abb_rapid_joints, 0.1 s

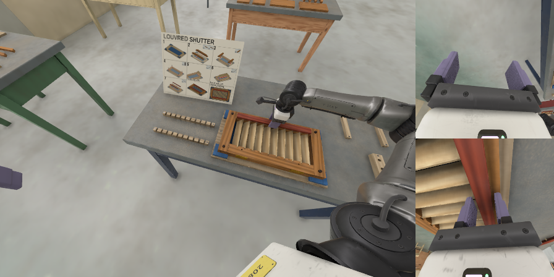R joints 50 89 -65 110 -95 77 -19, 381 -522 52, 0 0 -100, 65 -76 0, 37. L joints 117 56 -103 102 107 -97 45, 501 323 290, 0 0 -100, 0 -100 0, 94. Torso joints 308. Base. Head -33 60. Camera 216 -36 588, 42 -27 -87, -55 -84 0
T_ROB_R: MoveAbsJ [50.5,89.0,-64.7,109.8,-95.4,76.9,-19.3], vmax, fine, tool0;
T_ROB_R: g_MoveTo 37.1;
T_ROB_L: MoveAbsJ [117.3,56.2,-102.9,101.5,106.8,-96.9,44.8], vmax, fine, tool0;
T_ROB_L: g_MoveTo 94.0;
Set_torso [307.8];
Set_base [0.0,0.0,0.0];
Set_head [-33.0,59.9];

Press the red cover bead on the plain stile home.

T_ROB_R: MoveAbsJ [50.7,89.1,-64.5,109.9,-95.2,77.3,-19.3], vmax, fine, tool0;
T_ROB_R: g_MoveTo 42.1;
Set_base [0.0,0.2,0.0];
